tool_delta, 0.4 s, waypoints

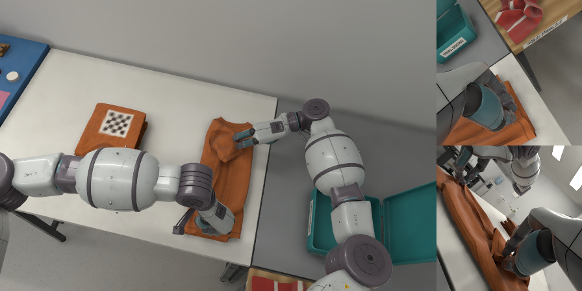R 145 942 521, -59 80 12, -77 -51 -38, 0, tips 21 48 153, 30 68 155, 6 68 155. L 27 945 244, -32 94 8, -92 -33 21, 0, tips 21 -50 153, 30 -67 155, 6 -66 154. Base. Camera 986, 6 88 47, 100 -7 0

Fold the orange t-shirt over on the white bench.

R496507483504500505508t500495500i499506500m500506500 L500504485502502497506t501506500i500495500m500493500
